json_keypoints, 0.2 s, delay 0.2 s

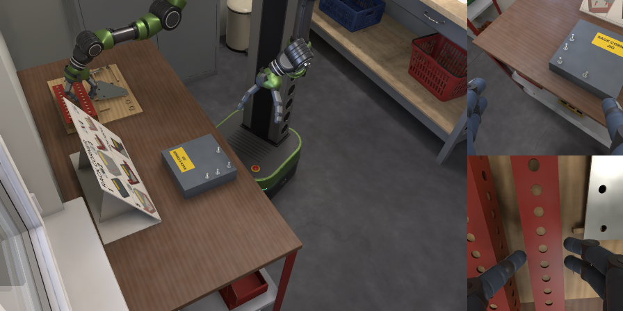R 753 -333 62, -1 0 -100, -92 40 1, 42, tips 0 -30 146, 12 29 147, -12 29 147. L 511 337 214, 62 16 -77, 12 -99 -11, 126, tips 0 75 145, 12 -74 147, -12 -74 147. Base. Camera 1466 928 1229, -54 -39 -74, -62 78 4
{"right": {"points": [753.6, -333.2, 181.8, 781.3, -345.7, 61.6, 724.3, -321.0, 62.0], "thumb": [0.0, -30.1, 145.8], "index": [11.5, 29.2, 146.8], "middle": [-11.5, 29.0, 146.7]}, "left": {"points": [436.6, 318.0, 305.9, 520.3, 265.2, 206.1, 502.3, 409.4, 221.8], "thumb": [0.0, 75.2, 145.4], "index": [11.5, -74.1, 146.5], "middle": [-11.5, -74.1, 146.5]}, "base": [0.0, 0.0, 0.000]}

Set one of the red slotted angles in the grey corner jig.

{"right": {"points": [753.6, -333.2, 181.8, 771.8, -341.6, 61.7, 733.7, -325.1, 61.9], "thumb": [0.0, -19.3, 143.2], "index": [11.5, 21.0, 145.5], "middle": [-11.5, 20.9, 145.4]}, "left": {"points": [436.4, 318.0, 305.9, 520.2, 265.2, 206.2, 502.2, 409.3, 221.8]}, "base": [0.0, -0.1, 0.000]}
